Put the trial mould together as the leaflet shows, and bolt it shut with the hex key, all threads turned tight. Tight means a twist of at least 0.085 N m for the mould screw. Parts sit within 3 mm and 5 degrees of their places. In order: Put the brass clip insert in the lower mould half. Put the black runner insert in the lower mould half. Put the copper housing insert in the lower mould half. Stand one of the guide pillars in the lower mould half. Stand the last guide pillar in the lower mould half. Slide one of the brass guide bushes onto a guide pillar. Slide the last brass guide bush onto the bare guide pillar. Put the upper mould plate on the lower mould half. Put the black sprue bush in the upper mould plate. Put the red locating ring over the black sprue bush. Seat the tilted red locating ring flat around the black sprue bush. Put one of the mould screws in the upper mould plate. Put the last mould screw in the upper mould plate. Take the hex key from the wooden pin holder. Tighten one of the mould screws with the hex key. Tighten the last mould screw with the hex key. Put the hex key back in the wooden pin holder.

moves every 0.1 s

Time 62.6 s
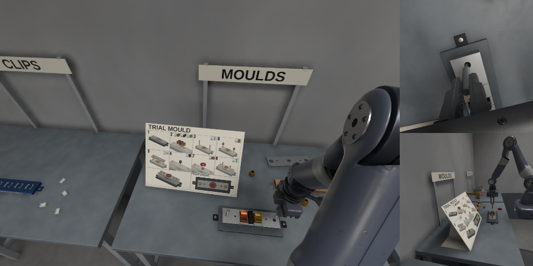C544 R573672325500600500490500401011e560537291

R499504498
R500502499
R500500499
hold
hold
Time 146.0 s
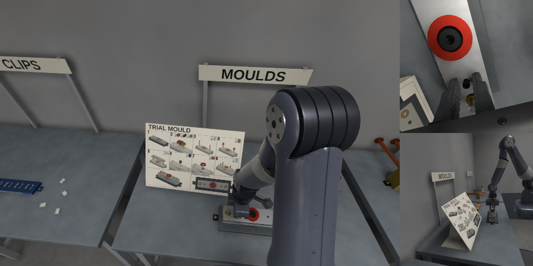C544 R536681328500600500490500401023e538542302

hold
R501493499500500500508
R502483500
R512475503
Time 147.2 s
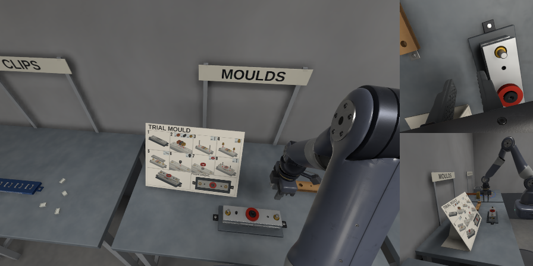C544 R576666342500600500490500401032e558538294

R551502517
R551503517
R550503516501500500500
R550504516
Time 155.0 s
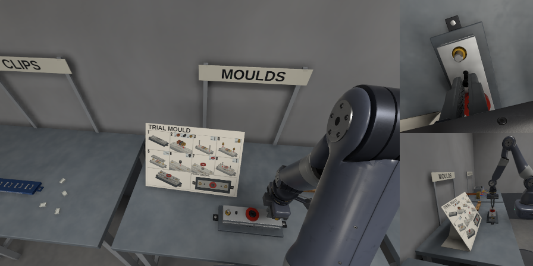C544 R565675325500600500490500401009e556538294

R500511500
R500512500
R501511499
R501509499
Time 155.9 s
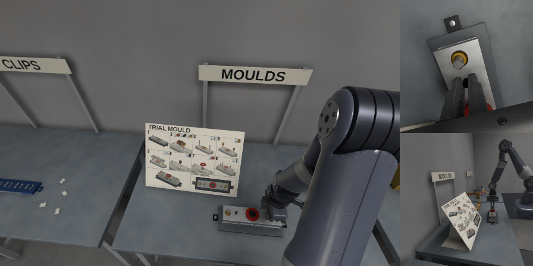C544 R565681325500600501490501401009e558542300

hold
R500500499
hold
hold
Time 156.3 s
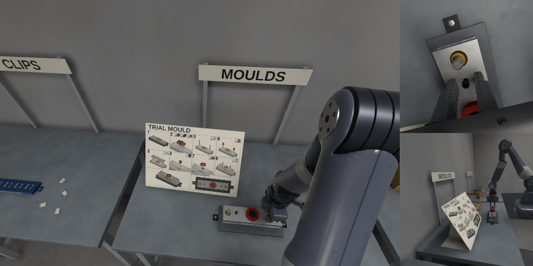C544 R565681325500600500490500401024e558542300

R500494500500501500506
R501483500500503500500
R508473503500509500500
R519466507500516500500
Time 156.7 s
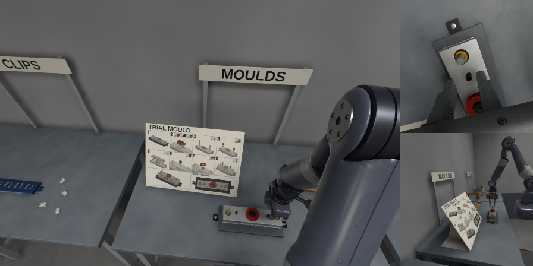C544 R568672326500600500480500402030e557538294

R531466513500521500500
R539473516500523500500
R544481519500523500500
R547486520500523500500
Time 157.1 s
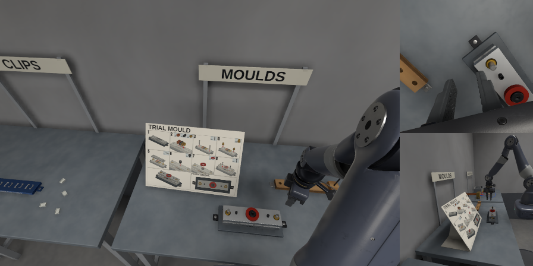C544 R585662334500600501448500414030e561535287

R548489520500523500500
R548491520500523500500
R548494520500523499500
R548496520500523499500
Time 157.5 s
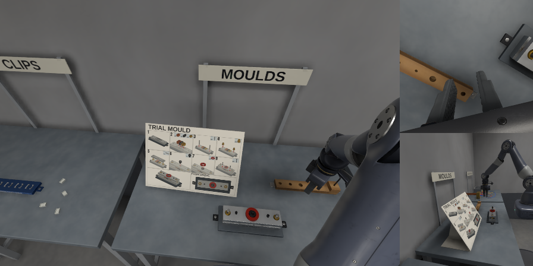C544 R606658342500600500422500437030e570540291

R549498521500524500500
R548500521500523500500
R549502521500523500500
R549503520500523499500
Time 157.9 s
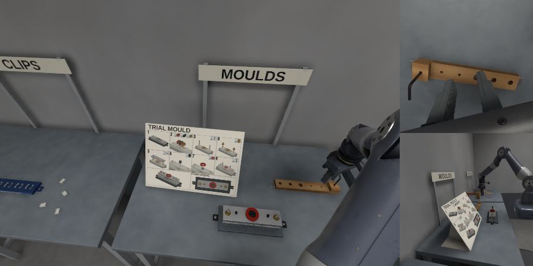C544 R627658352499600500405499469030e582549298

R548505520501523499500
R547507520501523499500
R542510518500521500500
R532512514500517500500
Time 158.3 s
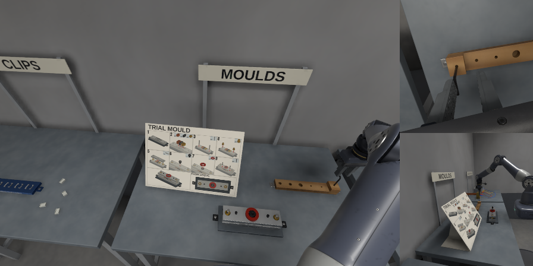C544 R646662360499600500400499501030e593564304

R521511509501512499500
R511509504501507499500
R504505501501503499500
hold
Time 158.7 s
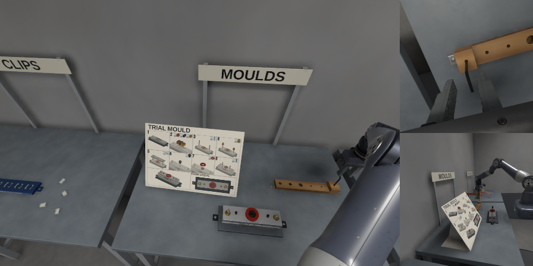C544 R651666362500600501401500511030e597570306

R499499499500500500500
hold
hold
R499507499
R499515499
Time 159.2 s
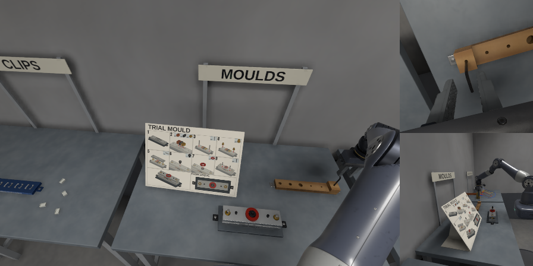C544 R651667362500600501401500510030e598571307

R499519498
R499517499
R499516499
R500513499
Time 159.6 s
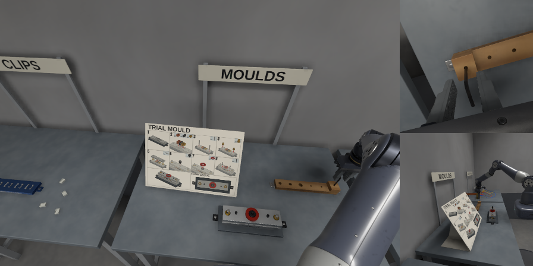C544 R650675362500600501401500510030e599575308

R500508499
hold
hold
R499498499500500500470
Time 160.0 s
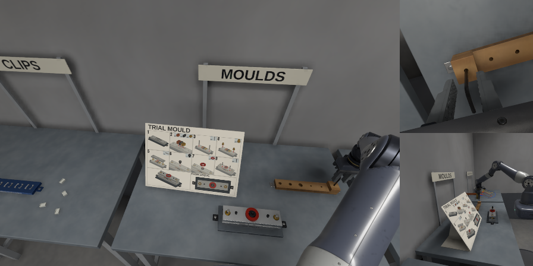C544 R650677362500600501401500510030e600576309

hold
hold
hold
hold
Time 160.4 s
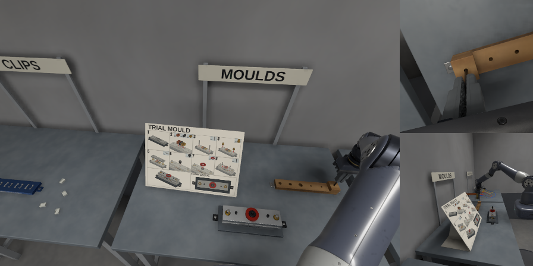C544 R650677362500600500401500510005e600576309

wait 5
R499499499
hold
hold
hold
R499490499
R499481499
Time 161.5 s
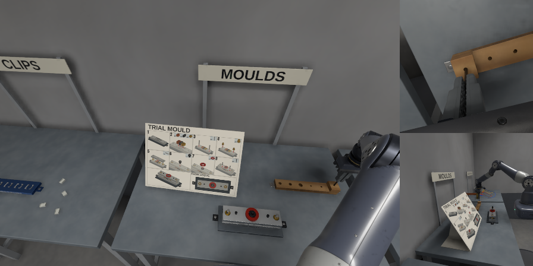C544 R650674361500600501401500510004e599575308

R499475499
R498472498500498500500
R492466496500487500500
R484463492500476500500
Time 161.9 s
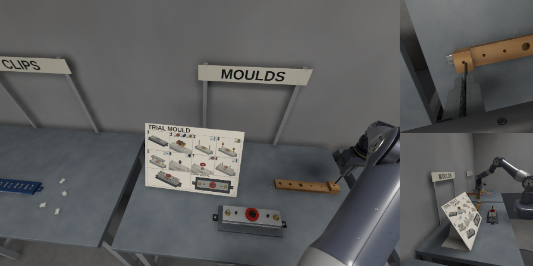C544 R648662360500600501400500497004e596568306

R472465487500469500500
R462471483500466500500
R455478481500466500500
R453483479500466501500
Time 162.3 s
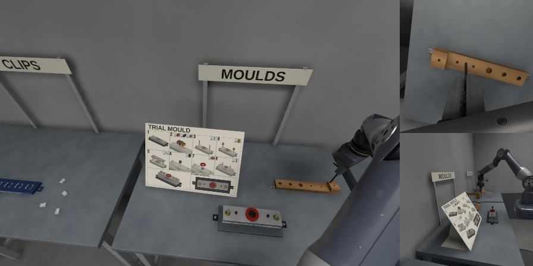C544 R631650353500600501414501449004e585552298

R452487478499465501500
R452490478499465500500
R451493479500465500500
R451494478500465501500
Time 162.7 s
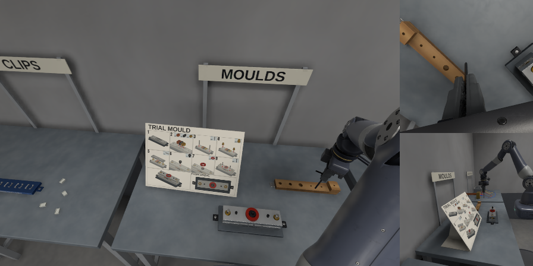C544 R610647344500600500451500413004e572540290

R452496478500466501500
R452498479500466501500
R451501478500465501500
R451502478500465501500
